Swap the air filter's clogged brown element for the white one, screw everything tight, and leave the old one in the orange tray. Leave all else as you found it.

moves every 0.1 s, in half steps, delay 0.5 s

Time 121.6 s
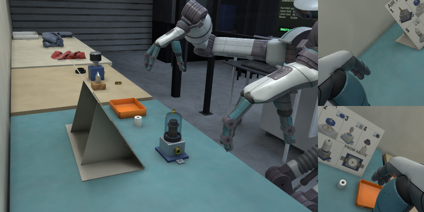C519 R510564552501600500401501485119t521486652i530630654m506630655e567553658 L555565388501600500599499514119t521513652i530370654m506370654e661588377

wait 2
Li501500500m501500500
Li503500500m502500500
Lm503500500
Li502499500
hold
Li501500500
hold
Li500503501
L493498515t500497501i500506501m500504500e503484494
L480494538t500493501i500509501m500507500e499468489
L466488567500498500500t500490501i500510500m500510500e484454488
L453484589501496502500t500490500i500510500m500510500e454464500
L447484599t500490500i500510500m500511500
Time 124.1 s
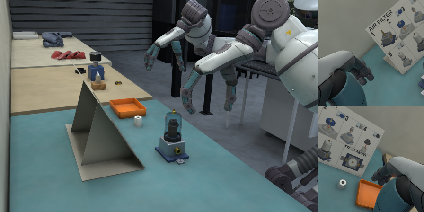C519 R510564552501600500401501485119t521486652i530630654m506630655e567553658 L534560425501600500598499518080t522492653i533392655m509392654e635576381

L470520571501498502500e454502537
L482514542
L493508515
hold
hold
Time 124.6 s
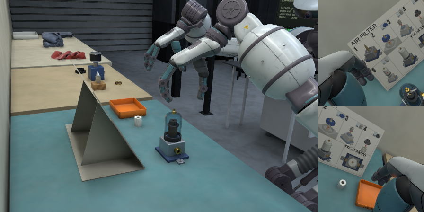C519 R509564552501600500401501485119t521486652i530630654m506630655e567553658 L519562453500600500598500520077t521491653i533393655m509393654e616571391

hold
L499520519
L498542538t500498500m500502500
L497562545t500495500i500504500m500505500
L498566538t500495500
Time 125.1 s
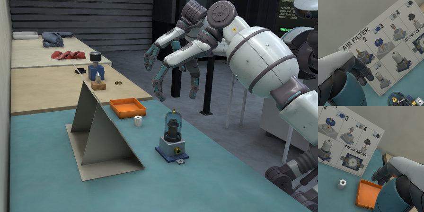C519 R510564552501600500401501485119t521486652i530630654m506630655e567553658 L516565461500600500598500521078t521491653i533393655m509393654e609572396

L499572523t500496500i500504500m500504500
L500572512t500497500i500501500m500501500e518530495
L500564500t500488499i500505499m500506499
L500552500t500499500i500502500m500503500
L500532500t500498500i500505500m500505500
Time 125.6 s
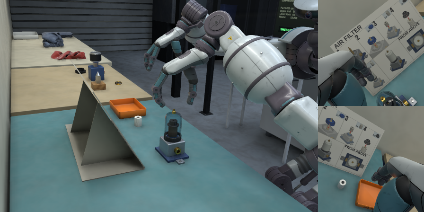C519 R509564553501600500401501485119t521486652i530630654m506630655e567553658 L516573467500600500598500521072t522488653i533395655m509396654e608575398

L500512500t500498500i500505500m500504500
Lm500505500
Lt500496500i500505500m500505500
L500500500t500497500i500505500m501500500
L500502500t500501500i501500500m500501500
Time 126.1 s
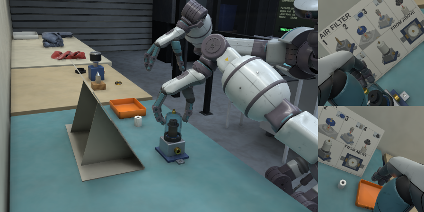C519 R510564552501600500401501485119t521486652i530630654m506630655e567553658 L516589469500600500598500521059t522481653i533400655m509402654e612583398

Lt500490499i500504500m500506499
Lt501479496i499509498m499511497
Lt502473494i498513497m499513496
hold
Lt502473494i499514498m500515496
L500500500500478500500
L500500500502438499500e460488531
L500500500500418500500e448460531
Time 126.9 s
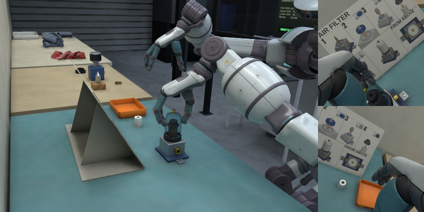C519 R510564552501600500401501485119t521486652i530630654m506630655e567553658 L516590469500600500598500521048t522476653i534407654m509407654e612584398

L500500500497426499500t507473494e452440521
L502500499497442499500e463434511
L502500499499450498500e469414506
L500500500499452498500e473388501
L500500500499450498500e478366501
L500500500502448499500e475366513
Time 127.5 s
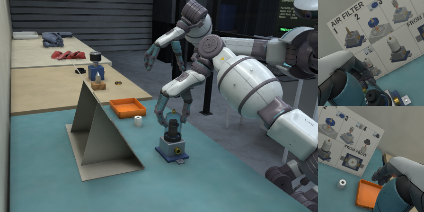C519 R509564553501600500401501485119t521486652i530630654m506630655e567553658 L515590470500600501586500551047t517475653i535409654m510407654e607581401

L500500500502448499500e478378521
L500500500502446499500e475386534
Re501498502 L501500502499432498500e470380553
Re501500502 L501500502499414498500e465380569
L499502503499402498500e465390578
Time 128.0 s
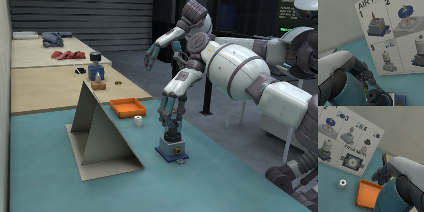C519 R510564552501600500401501485119t521486652i530630654m506630655e567553658 L516590470500600500555500584047t522476653i534408655m509408654e599557403

L500502500501400497500e468400584
L500500500501420497500e479424566
L500500500501446497500e490450544
L500502500500464500500e495470528
L503502501500470500500e497472524
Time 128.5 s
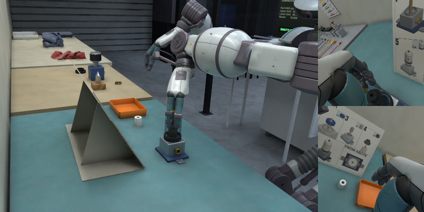C519 R510564552501600500401501485119t521486652i530630654m506630655e567553658 L516589469500600500502500600047t523476653i534408655m509409654e592527413

L501502502501472497500m499512497e498460533
L502504504501472497500e502420563
L503502501500472500500e506402581
L503502501500480500500e506426565
hold
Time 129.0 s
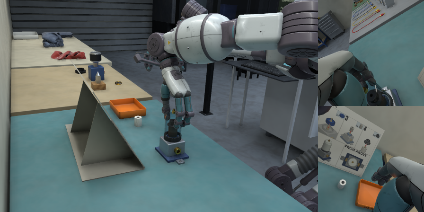C519 R510564553501600500401501485119t521486652i530630654m506630655e567553658 L516589469500600500444500583047t523476653i534408655m509409654e587510427

L502502499502498499500
hold
Lt500471493m500512497
Lt500481496i499508498m500508498
Lt500496500i500502500m500502500
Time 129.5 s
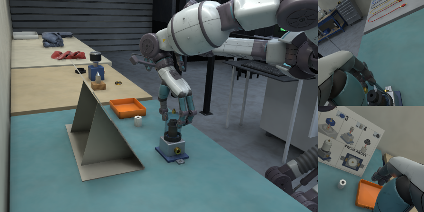C519 R510564553501600500401501485119t521486652i530630654m506630655e567553658 L515589469499600499426500567047t524476653i534408655m508409654e588493441

L502502499500516500500t500501500i500499500m499500500
L500502500500554500500m500499500e513500474
L500502500500594500500t500499500i500499500e521518438
L500502500500614500500t500500499i500499500m500498500e532530412
L499500498500618500500t500503500i500496500m500496500e539542397
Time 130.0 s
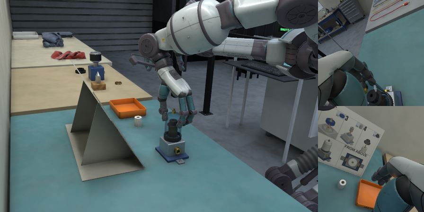C519 R510564553501600500401501485119t521486652i530630654m506630655e567553658 L515589469500600500425500566047t523477653i534408654m509409654e588493442

L500500500499616503500t499505500i500495500m500494500e546548393
L501500502499616503500t498503500i500497500m501496500e556556385
L500498504502618504500t498501500e566568379
L501498502501618502500
L502498499502616504500t499499500
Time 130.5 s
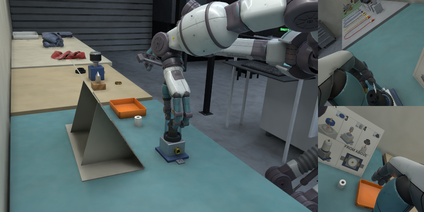C519 R510564553501600500401501485119t521486652i530630654m506630655e567553658 L515589469501600500467500594052t524479653i534407655m508407654e591495432

L502498499502614504500
L502498499504608503500e585544417
L502498499503602501500
L500496500504592503500e559536450
L500498500504582503500
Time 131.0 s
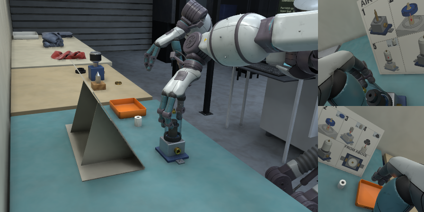C519 R510564553501600500401501485119t521486652i530630654m506630655e567553658 L515590469502600499562500579060t522483653i534402655m509402654e605508406

L499498498504578503500e531526474
L499498498503574501500
L499496498503572501500
L500498500503570501500e499526494
L499498498503570501500
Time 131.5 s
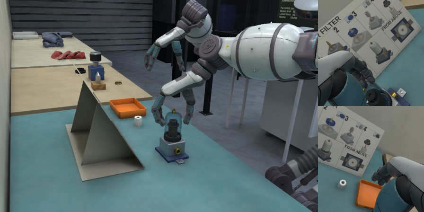C519 R510564552500600500401500485119t521486652i530630654m506630655e567553658 L516590469501600499600499501059t522482653i534402655m509402654e623517389

L499498498501572502500e480534504
L500500500500574500500
L499500498500578500500e456538520
L499500498502588499500
L499500498502596499500e429526546
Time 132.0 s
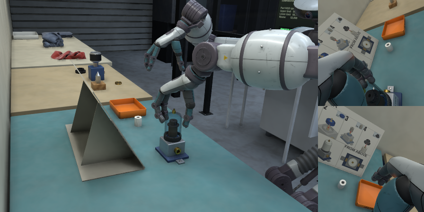C519 R510564552501600500401501485119t521486652i530630654m506630655e567553658 L516590469501600499582499442059t522482653i534402655m509402654e627524385

L498502501499606498500
L496498502497612499500e405512577
L498500501499616498500
L497498499499618498500e410504590
L497500499497618499500e418492592
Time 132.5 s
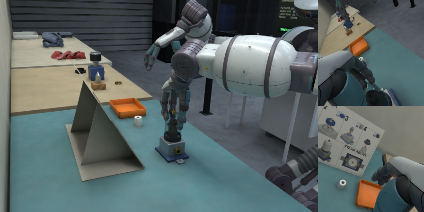C519 R510564552500600500401500485119t521486652i530630654m506630655e568552658 L516589469500600500530500405059t522482653i534402655m509402654e618532388

L498500501496618500500e428476589
Re499504498 L498498505495616498500e445438587
L499502503495616498500t500499500i500501500m500501500e458406587
L496492502496616500500t500495500i500505500m500505500e477394574
L503498501496612500500e487420555
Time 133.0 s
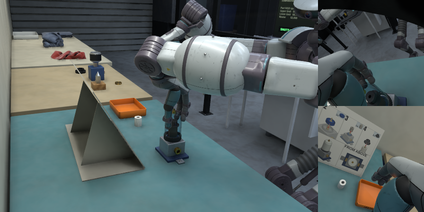C519 R509564553500600500401500485119t521486652i530630654m506630655e567553658 L516590469499600501440501420059t522482653i534402655m509402654e597537405

L503500501496578500500t500495500i500505500m500505500
L500500500497536499500t499501500i500505500m500505500
Li500505500m500505500
L500500500500496500500i500501500m500499500
L500500500498460501500t500489499i499503499m500504499e501504497
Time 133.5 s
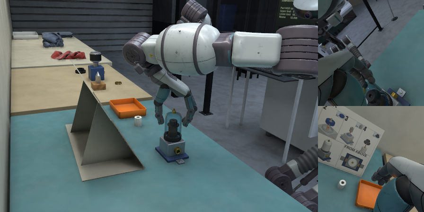C519 R509564553501600500401501485119t521486652i530630654m506630655e567553658 L515590469500600501400500506056t522481653i534404655m509404654e585521425

L500502500500420500500t501478496i499508498m500509497e506512485
L499502498500392500500t503469494i498513498m499513496e515516469
L501500497502386499500t503471494i498513497e526516452
L501500497503384501500t504471494i498515497m499514496e542506436
L502500499503384501500
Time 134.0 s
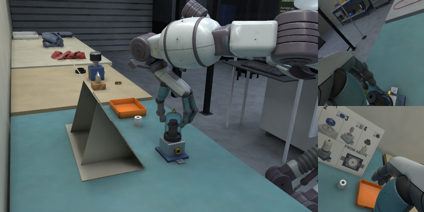C519 R510564552501600500401501485119t521486652i530630654m506630655e567553658 L516589469500600500408500539051t522481653i534410655m509409655e584516428

L504500498503384501500e566520407
L504500498503384501500e578538396
L504500498504384503500
L504500498504384503500
L504500498504388503500e597484422
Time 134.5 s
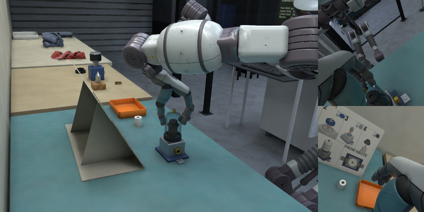C519 R509564552501600500401501485119t521486652i530630654m506630655e567553658 L515590469500600499409499458046t520477653i534411654m508410654e589518420

L504500498504392503500e591460441
L504500500502402504500
L504500500502414504500
L504500500502424504500e549434494
L504500500501430502500t507471493
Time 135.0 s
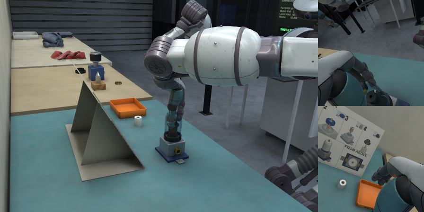C519 R509564552501600500401501485119t521486652i530630654m506630655e567554658 L515589469501600498487498401046t520477653i534411654m508410654e607522399

L505500502499438503500
L505502502499442503500e515434524
L505502502499446503500e511452519
L505502502500446500500e503472514
L504502503500444500500e498488508
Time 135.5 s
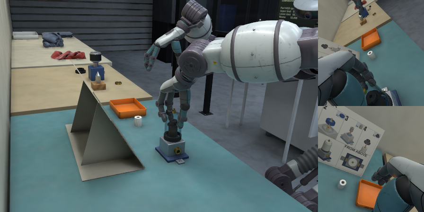C519 R509564552501600500401501485119t521486652i530630654m506630655e567554658 L515589469501600500563499422046t520477653i534411655m508410654e624510391

L504502503498442501500e490512499
L504500503498440501500e482528496
L502502504498430501500e469544497
L502502504497414499500e448558505
L501500502497400499500e430574513
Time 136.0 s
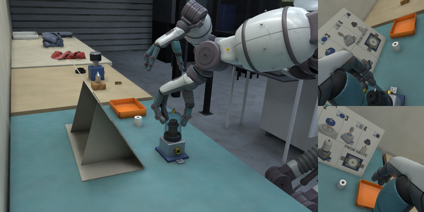C519 R510564552501600500401501485119t521486652i530630654m506630655e567554658 L515589469500600501593500462046t521476653i534410655m508409654e628496396

L501500502498392501500e414572534
L499500503500386500500e407548555
L499500503499384498500e405510581
L499500503498384496500t502472494i498517496e412486594
L499500503496386497500e419488594
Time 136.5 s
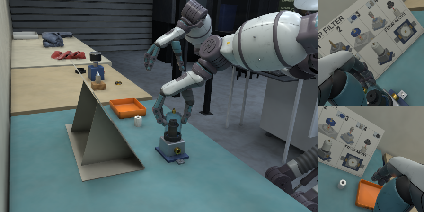C519 R510564552501600500401501485119t521486652i530630654m506630655e567553658 L515589469500600501598500520046t523476653i534409655m508409654e622503395

L498502501498386496500e431478595
L498502501498384496500e443468595
L500500500498394496500e455468584
L500500500498418496500e467482561
L500500500499442498500e483478544
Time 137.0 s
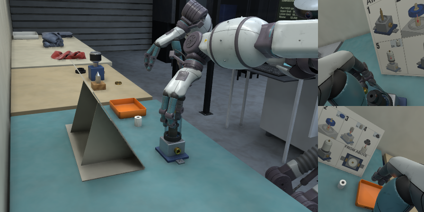C519 R510564552501600500401501485119t521486652i530630654m506630655e567553658 L515589469499600502540499592046t523477653i534410655m508410654e601512408

L500502500499452498500e485480540
L501504502501456497500e492446561
L500502500501462497500e499422578
L498500501500478500500
hold
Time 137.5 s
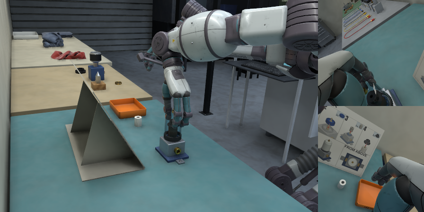C519 R510564553501600500401501485119t521486652i530630654m506630655e567553658 L515589469499600500457499590046t522477653i534411654m508410654e589506427

L499502498
hold
Lt502475495i498513498m501511497
Lt501490499i499505499m500505499
Lt500501500i501500500m499500500
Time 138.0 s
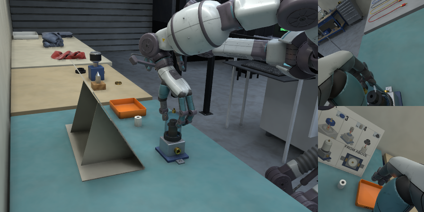C519 R510564553501600500401501485119t521486652i530630654m506630655e567553658 L515589469500600500426500567046t522477653i534411654m508411654e588494440

Li500499500m499500500
Lm500499500
Lt501500500i500499500
Lt500502500i500498500m501498500
Lt500505500i500494500m501493500
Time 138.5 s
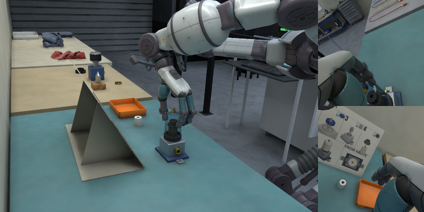C519 R510564553501600500401501485119t521486652i530630654m506630655e567553658 L515589469500600500425500567048t522478654i534410655m508410655e588494440

L500500500t499504500i500494500m501492500
Lt499501500i500496500m501495500
L500498500500502500500m500499500
L500500500500534500500m500501500
L500500500500578500500t500499500e519496464
L500500500500608500500e530514429
L500498500498614501500e537534405
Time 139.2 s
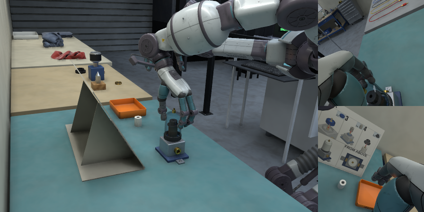C519 R510564552501600500401501485119t521486652i530630654m506630655e567553658 L515589469500600500426500567061t522483653i534403655m509401655e588494440

L500500500499616503500e543548392
L501500502501616502500e552554387
L501500502501616502500e564558383
L503500501501616502500e570572382
L502500499502616504500
